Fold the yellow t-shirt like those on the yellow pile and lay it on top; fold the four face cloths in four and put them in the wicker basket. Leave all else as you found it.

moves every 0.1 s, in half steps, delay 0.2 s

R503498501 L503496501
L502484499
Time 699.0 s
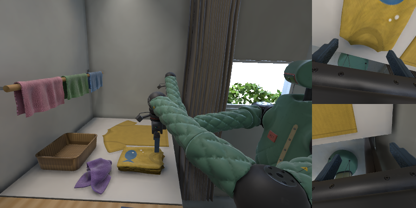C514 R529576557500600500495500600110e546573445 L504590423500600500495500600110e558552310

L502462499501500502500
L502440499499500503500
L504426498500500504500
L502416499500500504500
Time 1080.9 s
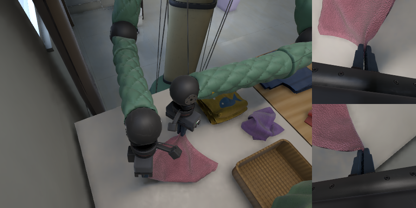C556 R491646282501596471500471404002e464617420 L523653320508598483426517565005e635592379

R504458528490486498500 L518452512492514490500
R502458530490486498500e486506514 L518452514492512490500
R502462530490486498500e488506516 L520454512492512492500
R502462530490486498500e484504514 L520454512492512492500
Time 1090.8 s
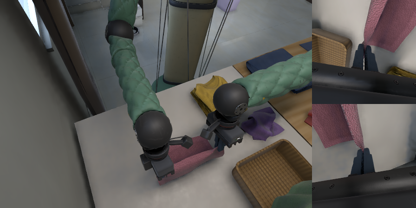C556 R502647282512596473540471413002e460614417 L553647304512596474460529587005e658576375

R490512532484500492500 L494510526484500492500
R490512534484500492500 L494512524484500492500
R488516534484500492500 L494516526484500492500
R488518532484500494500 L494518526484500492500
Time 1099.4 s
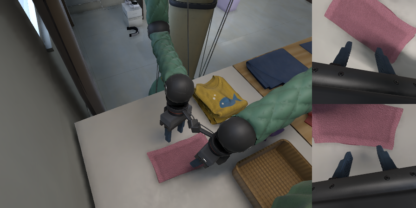C556 R518657318503597474423486437055e503635454 L535656296478597504575514565058e644554359

R512516494504522488500e500494476 L488514498510524492500
R512516494504520488500 L490516498510522494500
R510516494504516490500e514490478 L494516498510520494500
R506518494504514492500e496492478 L498518500508518494503
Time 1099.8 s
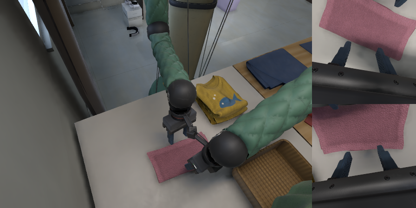C556 R521660316507597477413495451058e503635452 L532660295485598516586505551058e633556357

R504528492e476494476 L494528506506512496500
R502538494e476496480 L496540508
R500546494 L494548512
R504544496 L496548512498500500500
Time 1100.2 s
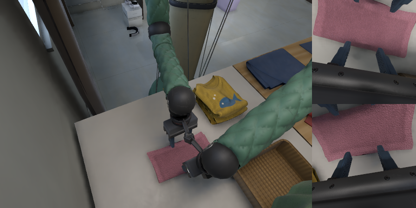C556 R523666315510597478409500458058e501635451 L532665295490597523591500542061e625560357

R502530498 L498534508
R500516502 L500516504
R498506502 L498504502500500500497
R498504502 L498502504500500500496
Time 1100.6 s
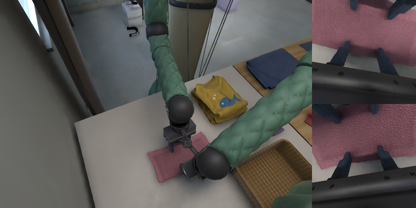C556 R523674314510597478409500458058e500635451 L531674296490597522591500541061e623564359

hold
L500500502498500500503
R500498502
hold
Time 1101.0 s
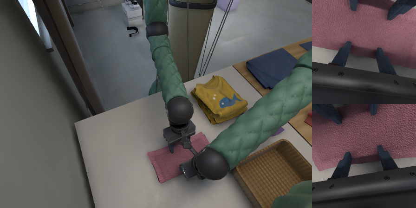C556 R523675314510597478409500458058e500635451 L531675296490597522591500541057e622565359

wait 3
R498498502
R496498502
hold
hold
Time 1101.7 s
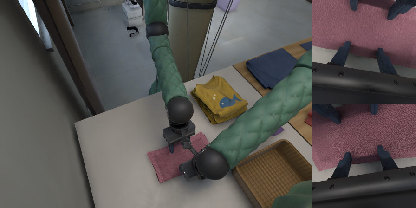C556 R523675314510597478409500458058e500635451 L531675296490597522591500541060e623565359

hold
R498500502 L498498502
R498502502 L498500502
R498502502
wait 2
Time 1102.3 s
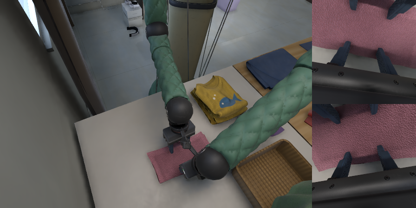C556 R523675314510597478409500458058e500635451 L531675296490597522591500541060e622565359

R498500502500500500496 L500500502500500500495
hold
hold
hold
hold
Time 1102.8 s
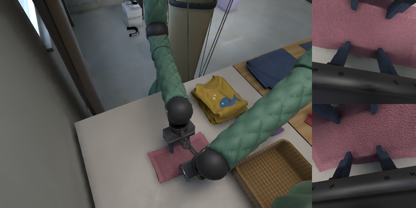C556 R523675314510597478409500458055e500635451 L531676296490597522591500541055e622565359

hold
R500500502500502500495 L498500502500500500495
hold
R500500502500500500500
hold
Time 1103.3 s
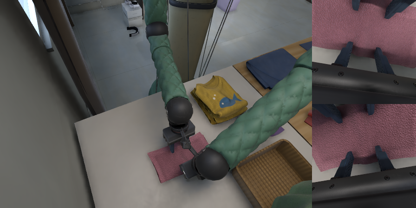C556 R523675314510597478409500459050e500635451 L531676296490597522591500541050e622565359

R498500502500500500495 L500498504500500500495
hold
L500500502
hold
R500500502500500500495 L500498502498500500495
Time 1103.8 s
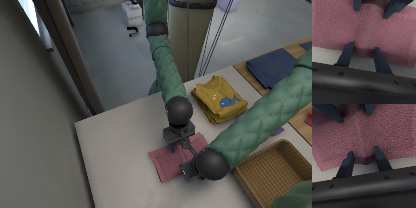C556 R523675314510597478409500459045e500635451 L531676296490597523591500541045e622565359

hold
hold
hold
R500500502500500500495 L498500502500500500495
hold
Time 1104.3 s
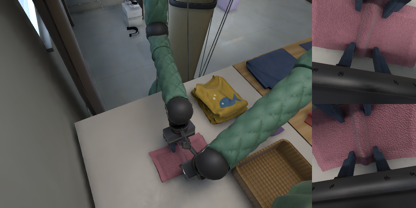C556 R523675314510597478409500459040e500635451 L531676296490597522591500541040e622565359

hold
hold
R500500502500500498495 L500500504500500500495
hold
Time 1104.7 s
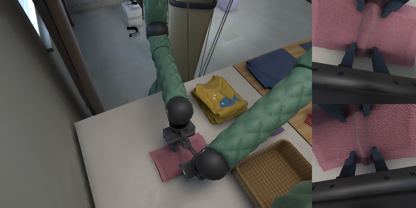C556 R523675314510597478409500459035e500635451 L531676296490597522591500541035e622565359

hold
hold
R498500502500498500494 L500498502500500500494
hold
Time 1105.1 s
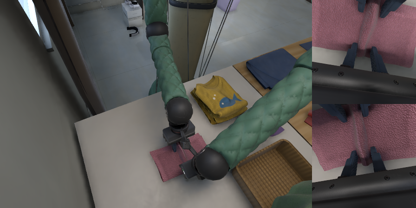C556 R523675313510597478409500459030e500635451 L531676296490597522591500541030e622565359

hold
hold
R500500502498500500495 L500500502500500500495
hold
hold
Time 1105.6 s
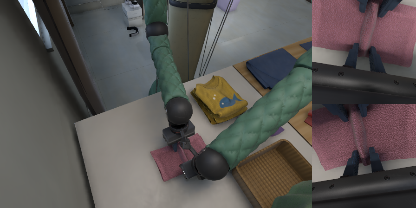C556 R523675313511597478409501458024e500635451 L531675296490597522591500541025e622565359

hold
R498502504500500500495 L498500502498500500494
hold
hold
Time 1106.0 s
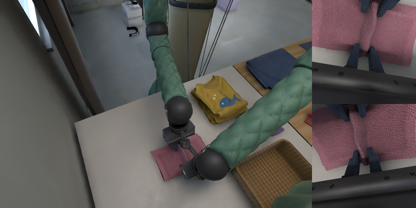C556 R523675313511597478409500458020e500635451 L531675296490597523591500541021e622565359

hold
R498502502502500502492 L500500502500500500492
R498500502502500502492 L500500502500500500492
R498502502500500500495 L500502502500500500494
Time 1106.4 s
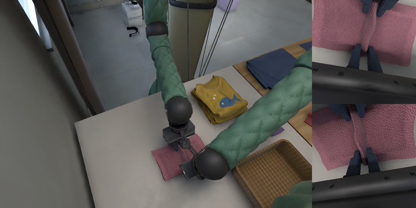C556 R523675314511597477409500458010e500635451 L531675296490597522591500541012e622565359

R498502504500500500495 L500502502498500500494
R498502504500500500495 L500500502498500500495
R498502502500500500495 L500500502500500500495
R498502502500500500495 L500502502500500500495
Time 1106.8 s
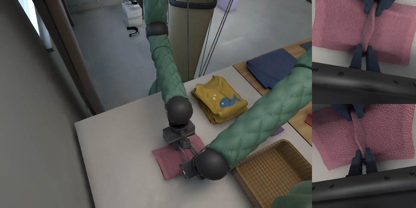C556 R523675313510597478409500458009e500635451 L531675296490597522591500541011e622565359

R498502502500500500495
hold
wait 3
R498490504 L500488502
R498476504 L500476502e490490494
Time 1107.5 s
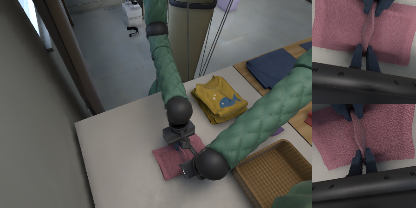C556 R523675313511597478409500458009e500635451 L531675296490597523591500541011e622565360

R500466502 L500464500
R500460502 L500460502
R498458504 L500458502
R498454504 L500454502
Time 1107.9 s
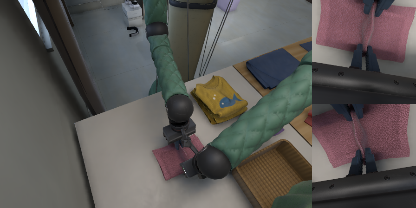C556 R523670313510597478409500458009e500634451 L531670296490597522591500541009e625562358

R498454504 L500450502
R500452504 L500450502
R500450502 L500448502500498500500e498478490
R500446502500498502500 L502446502
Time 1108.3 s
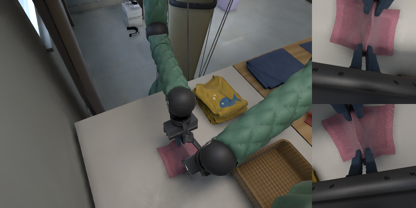C556 R523661314511597477409500458009e500634449 L531661296490597522591500541009e629557357

R500440502498494506500 L506440502498494502500
R504436504498490508500 L510434504496490506500
R508432502496486508500 L518430506494486510500
R510438504496484510500 L522436508494484510500e554480506
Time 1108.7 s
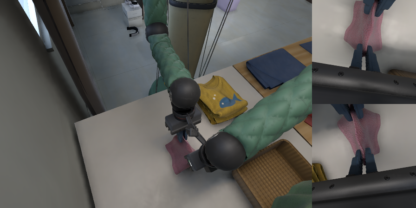C556 R523649314508597477411497455009e499633446 L532649296487597520589503545009e636551356

R512446504494482512500 L524444508494480510500e552484508
R512456502494482510500 L524456508494480510500e548490510
R514468500494480510500 L528466508494480510500
R516476500494480508500 L530476508494480508500
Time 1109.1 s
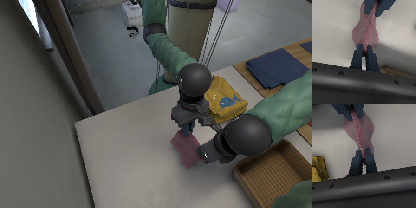C556 R526638314504596474417489445009e496632443 L537638298478597514583511555009e650546357

R520480500494478508500 L532480508494478508500
R524482500494478506500 L536482508494478508500
R530482498494476506500 L542480506494476508500
R534484496494476506500 L546482506494476506500
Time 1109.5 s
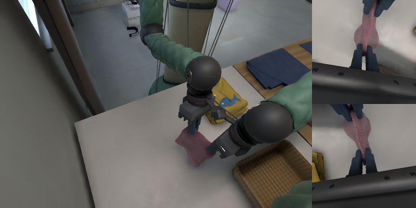C556 R530635313503596471426483436009e494631441 L543635299472596507575517564009e659545360

R536484494494476506500e500488476 L548484506494474506500e550494524
R538486494494474506500e502488476 L550486508492474506500
R540486492492472506500 L552486506492472504500
R542488492492472506500 L554486506494472504500
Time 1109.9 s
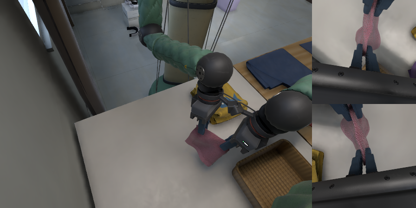C556 R538632312504594467438477425008e493630439 L553632300467594498562524575009e672544366

R542488490492472504500 L554488504492472504500
R544488488492472504500 L556490504492472504500
R544490488492474504500 L554492504492474504500
R546492486492474504500 L554492502492474504500
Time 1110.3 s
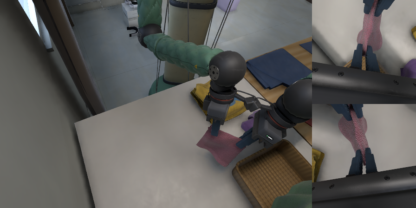C556 R548630309508592463457470415008e491628434 L566630301465592485543530585009e687542375

R544494486492472502500 L554494502492472502500e534498526
R544496484492472502500 L552494502492472502500
R542498484492472502500 L548496500492472502500
R542496482492474502500 L548498500492472502500
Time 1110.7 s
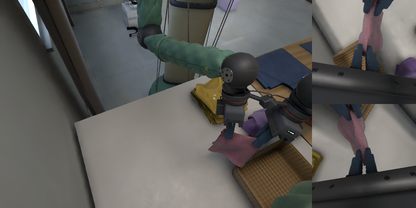C556 R557629306513591460472465411008e491626431 L575629301466591475528535589009e694541380

R544498482490472502500 L550500500490472500500
R546500480490472502500 L552500500490472500500
R546500480490472500500e514482468 L552502500490472500500
R550502478490472500500 L552504498492470500500
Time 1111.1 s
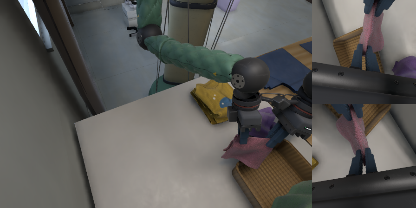C556 R568629301520588458492458409008e491623425 L587629300472588462508542591009e703542388

R548504478492472500500 L550504496492472500500
R546504474492474500500 L548504494492474498500
R544504474492474498500 L544506492492474498500e506508510
R542506472492476498500 L542506490492476498500
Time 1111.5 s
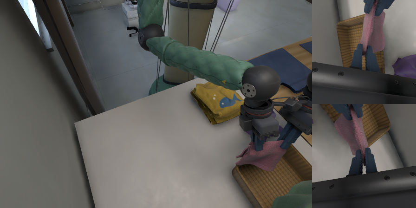C556 R578631296529586458509453412008e493620420 L598631299480586452491547588009e707545394

R538504472492480498500 L538506486492478498500
R536506472492482498500 L536506484494480498500
R532506470494484500500 L532506482496482498500
R528506468496486500500 L528506480496486498500
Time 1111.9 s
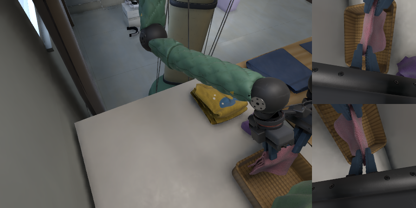C556 R587632291536584458520449416008e495617416 L605632296488584446479551584009e709545396

R524508468496488498500 L524510478496488498500
R522510468496488498500 L520510476496490498500
R520514466496490500500 L520514474496490498500
R520512464496492500500 L520516472498492498500
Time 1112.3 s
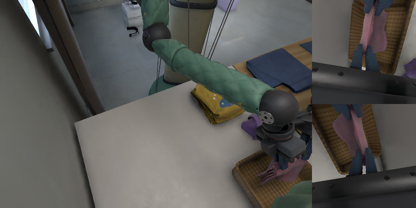C556 R594635284541582460529447420008e499612409 L612635290495582443471553580009e708548396

R520516466496494500500 L520518472498492498500
R518518468496494500500 L518518472498492498500
R516518468 L516518474
R514518470498496498500 L514518474498496500500
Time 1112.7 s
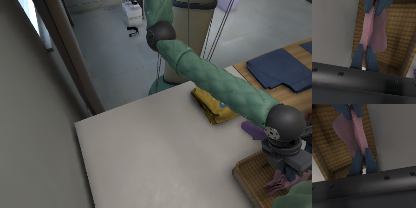C556 R598639276543581461533445423008e504607403 L616639284499581442468555577009e706550395

R512514472498496500500 L514516476498496500500
R508512476498496500500 L512514478e478510482
R504506486 L506506488e482502482
Le484506486
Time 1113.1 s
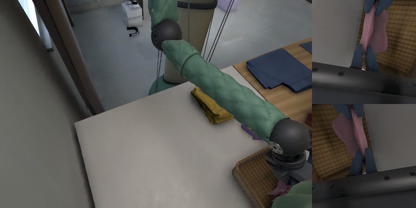C556 R602644270545581461534445424008e508602399 L619643278500581441466556576009e704552394

R496496502
L496496506500498500500
hold
hold
